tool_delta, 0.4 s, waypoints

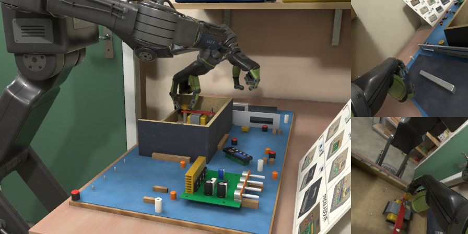R 28 299 1114, -1 100 0, -92 0 40, 21, tips 16 30 124, 24 64 126, 7 66 126, -10 40 66, -22 39 60. L 245 304 1309, 11 98 -13, -67 18 72, 11, tips 18 -28 106, 18 -66 108, 6 -43 74, -10 -40 66, -22 -39 60. Base. Camera 390, 0 29 96, 100 1 0

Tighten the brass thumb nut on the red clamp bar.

R502499500499500588494t499507501i499501500m499499500r500500500l500500500 L501499500500500500501t500500500i500501500m500500500r500500500l500500500 B500500500
